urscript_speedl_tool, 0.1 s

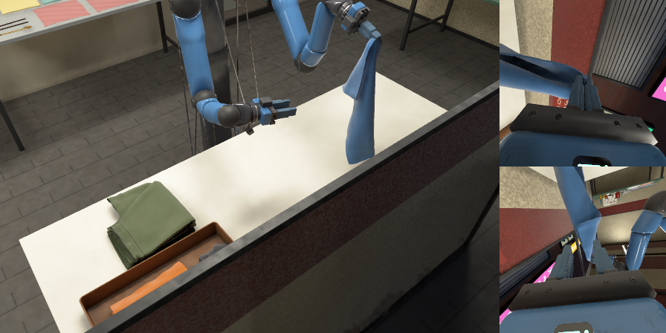R 132 864 1194, 91 14 40, -40 0 92, 39. L 418 674 1326, 62 35 -70, 23 -94 -26, 6. Base. Camera 1246, 0 69 72, 100 0 0

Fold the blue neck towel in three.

speedl(in_tool([0.004, 0.028, 0.004, 0.00, 0.00, 0.00]), a=5) # right
rq_move(148) # right
speedl(in_tool([-0.013, 0.001, -0.010, 0.01, -0.16, 0.06]), a=5) # left
rq_move(235) # left
set_base([0.000, 0.000, 0.00])
